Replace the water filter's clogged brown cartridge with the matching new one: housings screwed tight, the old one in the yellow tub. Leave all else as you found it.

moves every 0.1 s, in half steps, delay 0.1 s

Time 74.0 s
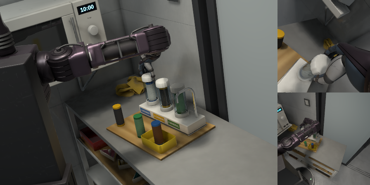C524 R479665654502600499453501588051t512508604i518572605m503571605r489565602l477567592e494600572

R498500499502586501500t502515499
R498500499500588500500
R498498499502592501500
R498498499503598499500
R498498499503606499500
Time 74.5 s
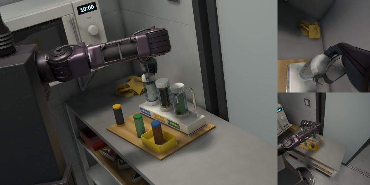C524 R479665654500600500525500597051t512508604i518572605m503572605r489565602l477567592e495600570

R500498500501612498500
R500500500501616498500
R500498500501598498500
R498498499501558498500
hold
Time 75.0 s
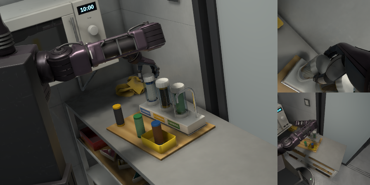C524 R479665654500600500586500552051t512508604i518572605m503571605r489565602l477567592e490599585

hold
hold
Rt501512499i500492500m501495500
R498498499501498498500t500505500i500497500m500498500
R498498499501496498500t500499500i500501500m500501500r500501500l500501500
R498498499500490500500t500497500i500503500m500503500r500503500l500503500
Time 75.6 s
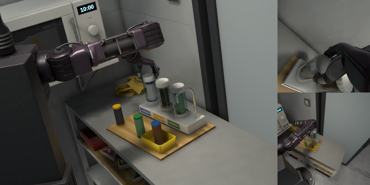C524 R479665654501600500586499551054t513506604i518573605m503572605r489565602l477567592e490599585

R498498499500458500500t500496500i500505500m500505500r500506500
R498500499500424500500t500494500i500505500m500506500r500512500l500511499
R501500498500398500500t500496500i500503500m500503500
R499498496500388500500t500498500
R499498497500392500500
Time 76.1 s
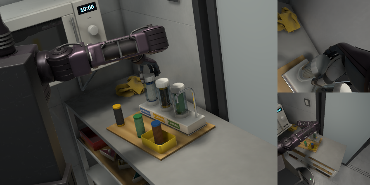C524 R479665654501600499543501590064t512501604i518578605m503577605r489577602l477578591e494601573

R498498499500400500500i500499500
R499498502500410500500
R500498500500412500500t500501500
R500498500500416500500
R498498499500412500500
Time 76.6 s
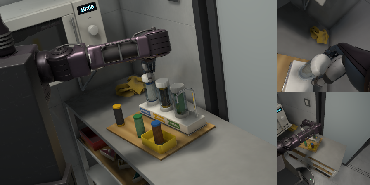C524 R480665654501600499469501595063t512501604i518577605m503577605r489578602l477578591e495601569

R496498501500408500500
R496498501499402502500
R496498501499394502500
R496498501501400503500
R494498500501426503500e475504570
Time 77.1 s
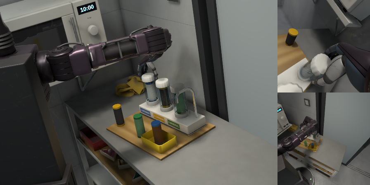C524 R480665654501600500410501544063t512502604i518577605m503577605r489578602l477578591e491603584

R496498499500448500500
R496498499501460498500
R499498497501464498500
R496500499498464499500e477492543
R498500499498468499500e475478542
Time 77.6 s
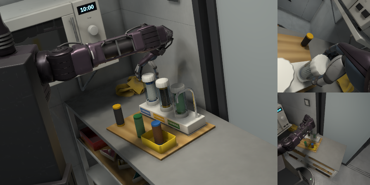C524 R479665654500600500400500508063t512502604i518577605m503577605r489578602l477578591e486603594

hold
hold
R499498496500498500500
hold
hold
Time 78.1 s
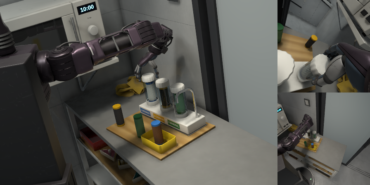C524 R479665654501600500400501499063t512502604i518577605m503577605r489578602l477578591e484600598

Rt500503500i500496500m501498500r500498500l500498501
Rt500505500i500494500m501495500r500495500l500495501
Rt500505500i500494500m500495500
Rt500505500i500494500m500495500r500495500l499495500
Rt500505500i500499500m500495500r500495500
Rt500502500i500498500m500499500r500494500l500496500
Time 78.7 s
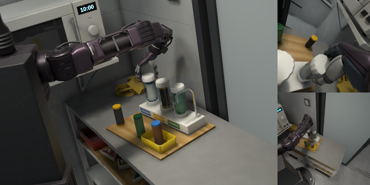C524 R479665654501600500400501499053t513506604i518572605m503572605r489572602l477571592e484600598

Rt500508500i500495500m500499500l500498500
Rt501514499i499491500m500498499
R498498499500502500500t501516499i499490500m500496499
R498500499500530500500i499489499m500495499r500498500l500499500
R496500499500572500500l500498500
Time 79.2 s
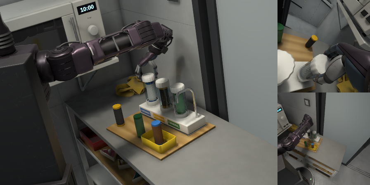C524 R479665654501600500400501505051t513508604i518572605m503571605r489567602l477568592e484600596

R499500497501602498500t501515499
R499500497503612499500
R498500499503608499500
R498500499502602501500
R498500499502596501500
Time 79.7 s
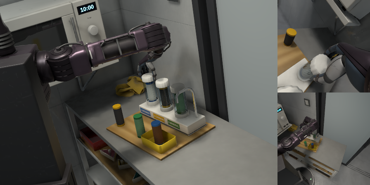C524 R479665654502600499432502573051t512508605i518572605m503571605r489565602l477567592e493599575

R496500499502590501500
R496500499502586501500e505510472
R498500499500586500500
R498500499500588500500
R498500499503594499500
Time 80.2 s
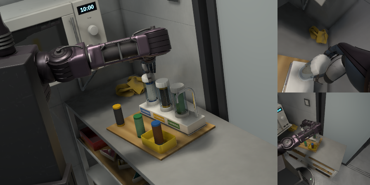C524 R479665654501600499505501600051t511508605i517572605m503572605r489565602l477567592e495600569

R498500499503604499500
R500500500501612498500
R499500502501614498500
R500500500501606498500
R500498500501570498500
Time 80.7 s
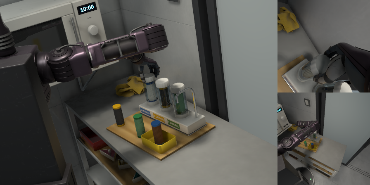C524 R479665654500600500574500567051t511508605i517572605m503572605r489565602l477567592e491599582

hold
hold
Rt504516499
hold
hold
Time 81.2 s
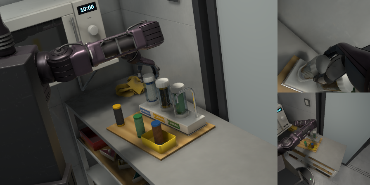C524 R479665654500600500587500550051t512508605i517572605m503571605r489565602l477567592e490598586

Rt501511499i500493500m500497500
R498500499501498498500t500503500i500498500m500499500
Rt500499500i500501500m500501500r500501500l500501500
R498500499500490500500t500497500i500503500m500504500r500504500l500504500
R498500499500458500500t500495500i500505500m500506500r500507500l500507500
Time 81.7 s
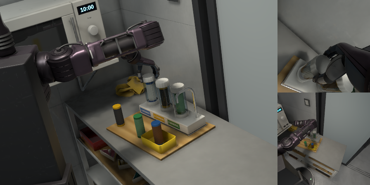C524 R479665654500600500584500554056t512505605i518574605m503574605r489568602l477569592e490598585

R498498499500422500500t500495500i500505500r500511500l500511499
R499498497500396500500i500503500
R499498497500390500500t500499500
R499498497500394500500i500499500
R498498499500402500500
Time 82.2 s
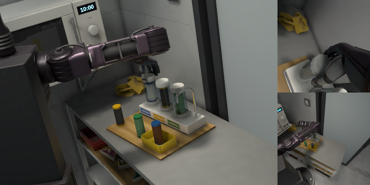C524 R479665654501600499526501596064t512501605i518578605m503577605r489577602l477579590e495601571

R498498499500408500500
R497498501500412500500
R500498500500414500500
R499498502500412500500
R497498501499404502500
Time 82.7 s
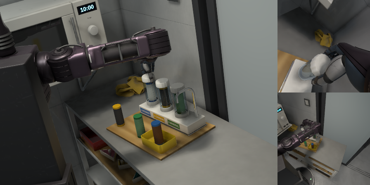C524 R480665654502600499455502589063t512501605i518577605m503577605r489577602l477579590e494601571

R496498501501398503500
R494498500501392503500
R494498500501402503500
R494498500500426500500
R496498499500448500500e477502549
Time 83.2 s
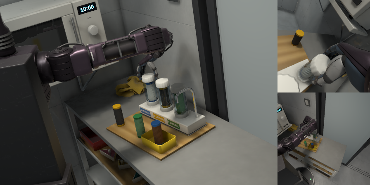C524 R479665654500600500405500532063t512501605i518577605m503577605r489577602l477579590e489603587

R499498497500458500500
R498498499500460500500
R496500499498462499500e474486546
R498500499501474498500
R500496500501488498500e489480520
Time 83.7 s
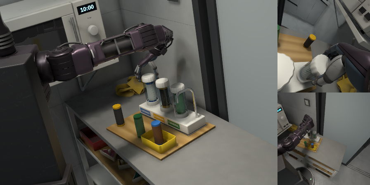C524 R479665654500600500400500501063t512501605i518577605m503577605r489577602l477579590e484601597

hold
hold
hold
Rt500508500i500494500m500495500r500495500l500491501
Rt500510500
Rt500504500i500494500m500495500r500495500
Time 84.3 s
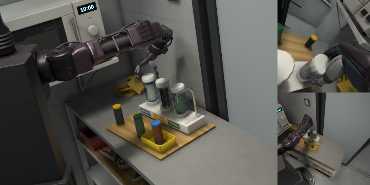C524 R479665654501600500400501500054t512506605i518573605m503574605r489574602l477571592e483600598

Rt500498500i500499500m500495500r500495500
Rt500498500m500498500r500494500l500499500
Rt501505500i500496500
Rt501512499i500493500m500498499
Rt501516499i500491500m500497500
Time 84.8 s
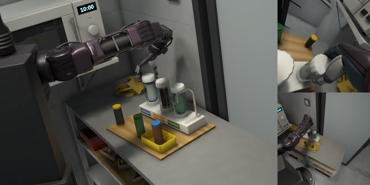C524 R479665654501600500400501500052t512506605i518572605m503571605r489567602l477569591e483600598

R497498497500514500500
R497500497500552500500t501515498i499489499m501494499r500498500l500497500
R497500497500590500500e549502411
R499500497501610498500m500495499
R499498497503612499500
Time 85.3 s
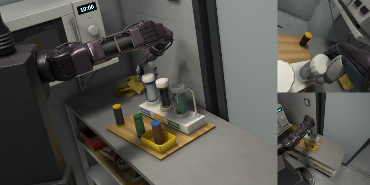C524 R479665654501600499407501537050t511507604i518571605m503570605r489565602l477566591e490600585

R499498497503608499500
R499500497502600501500
R497500497502592501500
R497500497500586500500
R496500499500586500500
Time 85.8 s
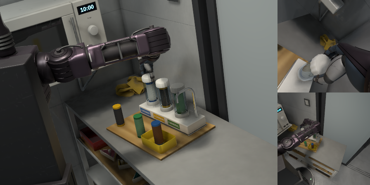C524 R479665654501600499472501596050t511508604i517571605m503571605r489565602l477566591e495601569

R496500499500590500500
R496498499501594498500t503514499
R498498499501600498500
R498498499501608498500
R498498499501612498500
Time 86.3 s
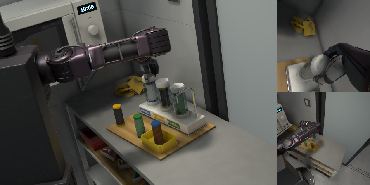C524 R479665654499600500548501588050t512508604i517571605m503571605r489565602l477566591e494600574

R498498499501612498500
R497498501501582496500
R498498499499542497500
R498498499
hold
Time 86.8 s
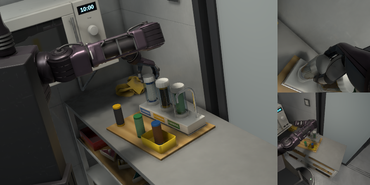C524 R479665654500600500587500550050t512508604i517571605m503570605r489565602l477566591e490599585

hold
R498498499501498498500t502509500i500494500m500497500
Rt500502500i500499500m500499500
R498498499500496500500t500498500i500502500m500502500r500502500l500502500
R498498499498490499500t500497500i500504500m500504500r500504500l500504500
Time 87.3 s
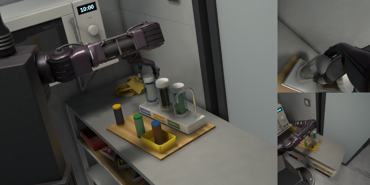C524 R479665654500600500586500551053t512506604i517572605m503571605r489565602l477566591e490599585

R498498499498458499500t500493500i500506500m500507500r500511500l500509500
R498500499500422500500i500504500m500505500r500511500l501509499
R499500497500398500500t501497500m501503500l501506499
R499498497500390500500t501500500
R499498497500394500500
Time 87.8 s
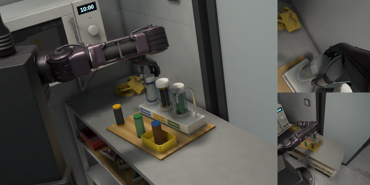C524 R479665654501600499534501594064t513501604i517577605m503577605r489577602l477577591e494601573

R498498499501402503500t500501500
R498498499501408503500e505498485
R499498502502412501500
R500498500500414500500
R497500501500414500500
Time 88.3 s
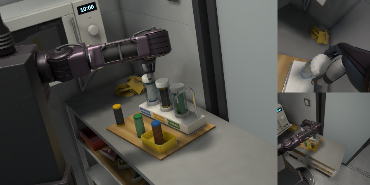C524 R480665654501600499468501595064t513501604i517577605m504577605r489578602l477577591e495601570

R496498501500408500500
R496498501502402501500
R496496501501394503500
R496498501501402503500
R496498501500426500500
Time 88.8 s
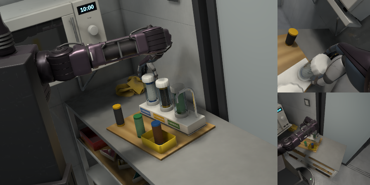C524 R479665654500600500410500544063t513501604i517577605m504577605r489578602l477577591e491603584

R496500499500448500500
R497498497500460500500e480496540
R497498497500462500500
R496498499501462498500e479492546
R498500499499468497500e476484540
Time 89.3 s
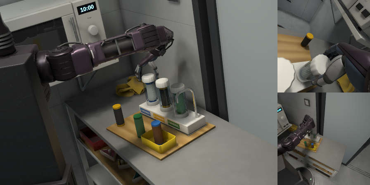C524 R479665654500600500400500507063t513501604i517577605m504577605r489578602l477577591e485603594

hold
R498498499500494500500
R499498497
R499498497
Rt500504500i500495500m500497500r500497500l500497501
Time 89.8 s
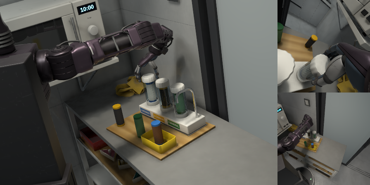C524 R479665654500600500400500499063t513501604i517577605m504577605r489577602l477577591e483601598

Rt500505500i500494500m500495500r500495500l500493501
Rt500505500i500494500m500495500
Rt500505500i500494500m500495500r500495500
Rt499500500i500499500m500495500r500495500
Rt500504500i500497500m500499500r500494500l500498500
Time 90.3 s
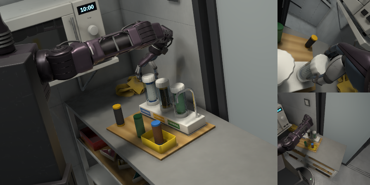C524 R479665654500600500400500499053t513505604i517572605m504571605r489570602l477570592e483601598

Rt501518499i500490500m500497500
Rt502532495i500484499m500494499
R498498499500502500500t503535492i500481498m500491498
R496500499501536498500t502534491i499479497m500489498r500499500l500499500
R496500499501580498500t502532492r500498500l500498500
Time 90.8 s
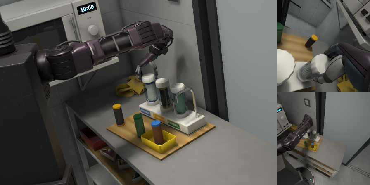C524 R480665654501600500401501513050t513509605i518571605m503571605r489566602l477568592e485600596

R497498497501612498500t501529493i499481497m500490498e553498391
R499498497500622500500t501526495i499484498m500491498
R498500499502614501500t501521497i499486499m500493499
R498500499503602499500t501516498i499489499m500494499
R498500499503592499500t501513499i499490500m500495500
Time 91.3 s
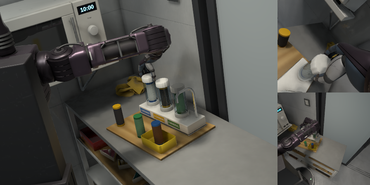C524 R479665654501600499449501586050t512508605i518572605m503571605r489565602l477567592e494600574

R498500499500586500500t501512499i500491500
R498500499499584502500t501514498i500489499
R498500499500584500500t502520497i499486499m501493499
R498500499501590498500t502523496i499484498m501492498
R498498499501598498500
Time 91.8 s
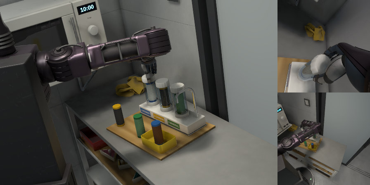C524 R479666654500600499517501599050t512509604i518571605m504572605r489565602l477567592e495601569

R498498499501608498500m500492499
R500498500503616499500t503522497r500496499
R500498500503596499500t505521497i498485499
R501498498501554498500t507520498i498486499r500497499
Rt512519498i497488499r501499500
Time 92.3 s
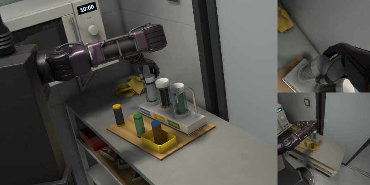C524 R479666654501600500574499567049t504509604i520570605m504571605r489564602l477567592e492600581

Rt516518499i496490499m499494499
Rt515517498
Rt510512500i498493500m500497500
Rt502503500i500497500m500499500
R497498501500500500500t498499500i501501500m501501500r500502500l500501500
Rt498497500i501503500m500503500r500504500l500504500
R498496499500498500500t499494500i500505500m500505500r500507500l500507500
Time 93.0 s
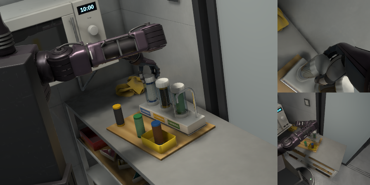C524 R480666654501600500575500566052t507507604i520572606m504571606r490564602l477567592e492600581

R496486499500496500500t503486500i499511500m500513500r500517501l500516496
R497470497502490501500t505490500m500510500r500516500
R491450489503482499500t505495500i498505500l500508497
R485434476503474497500
R470424456506472494500t502501500i499500500
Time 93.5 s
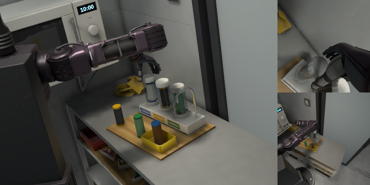C524 R478657652502600501567498574075t511495604i518583606m504583606r490583602l477583588e494599575

R461428439511476493500
R457438433511482491500t501500500
R459450438511486493500
R465460448508488494500
R475472462506492496500
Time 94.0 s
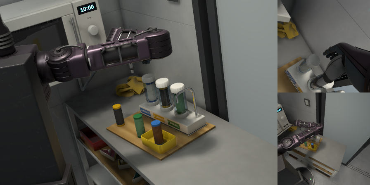C524 R470644639506599510555488582075t512495604i518583606m504583606r490583602l477583588e496601560

R483480475503494497500
R488486485501496496500e500496487
R492492491501498498500
R495498496
hold
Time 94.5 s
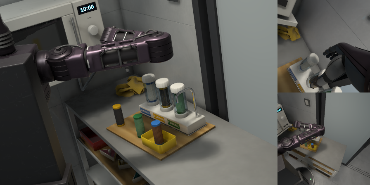C524 R468640634509599513552485584075t512495605i518583606m504583606r490583602l477583588e496601557

hold
hold
hold
hold
R497500501
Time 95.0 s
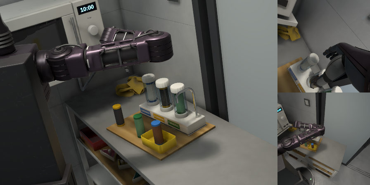C524 R467640635508599513552485584075t512495605i518583606m504583606r490583602l477583588e496601557

hold
hold
hold
hold
hold
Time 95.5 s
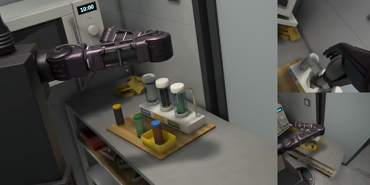C524 R467640635508599513552485584075t512495605i518583606m504583606r490583602l477583588e496600557

done
